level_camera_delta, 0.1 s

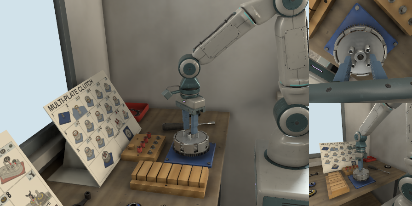R 100 478 998, 0 100 0, -50 0 87, 36. Base. Camera 1402, -2 35 94, 100 6 0

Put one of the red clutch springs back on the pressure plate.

R480484508500500500489 B500500500
